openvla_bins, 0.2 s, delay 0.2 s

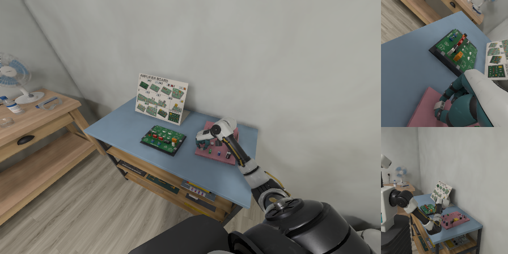R 66 120 745, -1 73 68, -95 -22 22, 4, tips 15 32 125, 16 59 126, 7 43 74, -10 40 66, -21 39 59. Base. Head -26 41. Camera 636, 1 -73 -68

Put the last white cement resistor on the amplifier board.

128 125 125 128 128 128 0 128 131 127 128 124 126 128 128 127 128 128 127 128 128 127 128 128 128 128 128
